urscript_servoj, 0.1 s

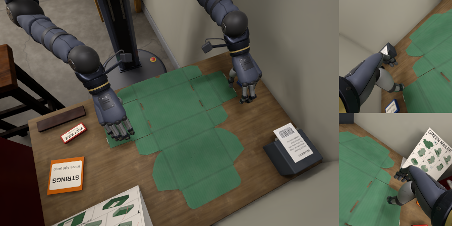R joints 22 17 -29 88 9 -56 31, 619 -139 80, 16 11 -98, 99 3 16, 63, tips 15 8 124, 21 85 125, 4 87 125, -12 87 122, -27 91 109. L joints 22 12 -10 83 3 -55 9, 657 259 91, 21 10 -97, -98 0 -21, 64, tips 15 -7 124, 24 -85 126, 6 -87 125, -10 -40 66, -21 -39 60. Torso joints 803. Base. Camera 844 -111 631, -35 19 -92, 39 92 5
servoj([0.3926, 0.2973, -0.5031, 1.5405, 0.1526, -0.9831, 0.5396]) # right
rq_move(87) # right
set_thumb([0.015, 0.008, 0.124]) # right
set_index([0.021, 0.085, 0.125]) # right
set_middle([0.004, 0.087, 0.125]) # right
set_ring([-0.012, 0.087, 0.122]) # right
set_little([-0.027, 0.091, 0.109]) # right
servoj([0.3854, 0.2153, -0.1673, 1.4448, 0.0474, -0.9610, 0.1593]) # left
rq_move(85) # left
set_thumb([0.015, -0.007, 0.124]) # left
set_index([0.024, -0.085, 0.126]) # left
set_middle([0.006, -0.087, 0.125]) # left
set_ring([-0.010, -0.040, 0.066]) # left
set_little([-0.021, -0.039, 0.060]) # left
set_torso([0.803])
set_base([0.000, 0.000, 0.0000])

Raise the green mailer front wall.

servoj([0.4617, 0.3104, -0.4901, 1.4013, 0.2275, -0.8428, 0.4814]) # right
rq_move(121) # right
set_thumb([0.015, 0.013, 0.124]) # right
set_index([0.021, 0.080, 0.125]) # right
set_middle([0.004, 0.082, 0.125]) # right
set_ring([-0.012, 0.082, 0.122]) # right
set_little([-0.028, 0.084, 0.109]) # right
servoj([0.4309, 0.2232, -0.2149, 1.3309, -0.0065, -0.8653, 0.2494]) # left
rq_move(112) # left
set_thumb([0.015, -0.012, 0.124]) # left
set_index([0.024, -0.084, 0.126]) # left
set_middle([0.006, -0.085, 0.125]) # left
set_ring([-0.010, -0.040, 0.065]) # left
set_torso([0.804])
set_base([0.000, 0.000, 0.0006])
